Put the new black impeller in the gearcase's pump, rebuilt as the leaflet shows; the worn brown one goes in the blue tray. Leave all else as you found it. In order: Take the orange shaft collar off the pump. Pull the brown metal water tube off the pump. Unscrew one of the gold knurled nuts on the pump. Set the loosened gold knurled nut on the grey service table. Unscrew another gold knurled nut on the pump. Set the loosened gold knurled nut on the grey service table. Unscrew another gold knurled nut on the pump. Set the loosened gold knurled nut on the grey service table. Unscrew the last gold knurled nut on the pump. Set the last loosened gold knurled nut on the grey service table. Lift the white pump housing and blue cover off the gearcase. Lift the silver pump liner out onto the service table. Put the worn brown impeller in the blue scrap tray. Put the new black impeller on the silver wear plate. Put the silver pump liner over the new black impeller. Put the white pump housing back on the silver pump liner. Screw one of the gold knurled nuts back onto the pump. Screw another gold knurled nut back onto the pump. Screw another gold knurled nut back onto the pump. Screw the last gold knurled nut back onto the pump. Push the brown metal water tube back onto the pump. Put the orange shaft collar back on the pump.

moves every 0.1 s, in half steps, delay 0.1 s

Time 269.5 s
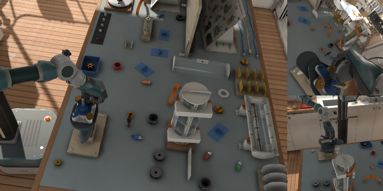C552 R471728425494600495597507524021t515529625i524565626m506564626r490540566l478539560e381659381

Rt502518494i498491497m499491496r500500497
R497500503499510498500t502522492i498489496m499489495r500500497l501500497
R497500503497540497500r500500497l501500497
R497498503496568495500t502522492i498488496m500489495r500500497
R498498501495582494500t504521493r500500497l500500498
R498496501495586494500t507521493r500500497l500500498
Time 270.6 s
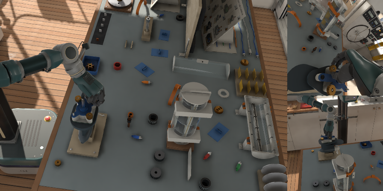C552 R471728425495600495590502457015t509532623i524563625m505561625r491541558l479540553e390660384

R498496504
hold
R501498507t512521492i497485495m500494497r500501499l500501499
hold
hold
R501498510m500497498r500501499
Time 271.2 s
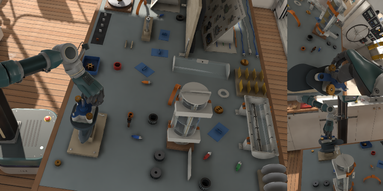C552 R471728424495600494590502456014t512532624i524564626m505557624r490542556l478542551e390660384

hold
hold
hold
Rt513522492
hold
R502498511
Ri497484494
hold
R501498513
hold
R502498514t514522491m501497499
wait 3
R503498516
R503498516503498500500t511517495i498487496m500497499
Rt504506499i499496499m500499500
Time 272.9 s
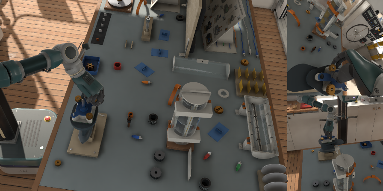C552 R470728424494600494590502456015t513532624i524565625m506559624r490543555l478542550e391660384

Rt500499500i500501500m500501500
Rm500501500
Rt500499500i500502500m500501500
Rt501499500i500503500m500500499
Rt501496500i500506500m501504499r500499502l500499501
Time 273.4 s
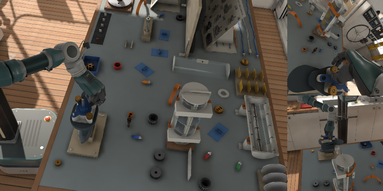C552 R472728426494600495590503457023t512528624i523566626m505564626r490543555l478542550e392660385

Rt503492500i500506500m501508499l501497503
Ri500504500m501509499r500499505l500499504
Rt502496500i500501500m500506500r500499504l500499503
R497494500t501500500m500501501r500499507l501499506
R497470500r500499505
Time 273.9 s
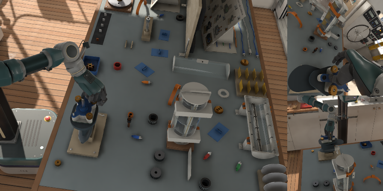C552 R471728426494600495590503457038t515521624i523573626m506574625r490541561l478540555e392660384

R497440503r500500504
R496414501r500500502
R493402495500498500500
R474418473502498499500l500500501
R453444448502498499500
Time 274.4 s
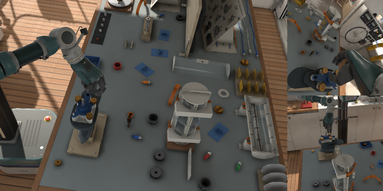C552 R470709425495600495591503458036t515521624i523572626m506573626r490540566l479539559e388656383

R447476442502498499500
R454500453502498499500e427520486
R463510461
R466520464502498499500
R462546459502496499500
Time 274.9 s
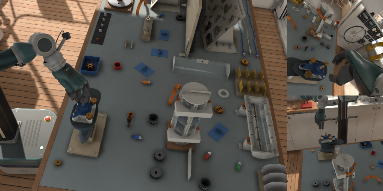C552 R459706411497600497591502459036t515521624i523572626m506573626r490540566l479539560e368660379

R455572454
R457588460502498499500
R466596466503498497500
R468600469502498499500
R468600469502498499500
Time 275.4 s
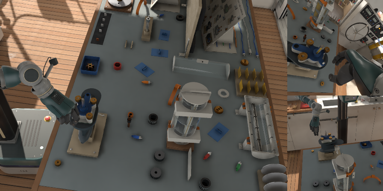C552 R449727399498600498592501461036t515521624i523572626m506573626r490540566l479539560e353662379

R469598471502498499500
R470598468502498499500
R470598468500496497500
R468598469
R469598471502498499500
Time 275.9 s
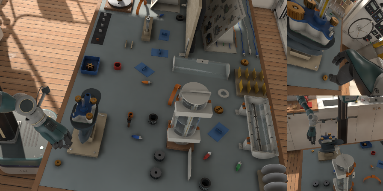C552 R441755390499600499593501464036t515521624i523572626m506573626r490540566l479539560e352661379

R473592475
R483576486
R493556498500500497500
R500526503500500497500
R498504501
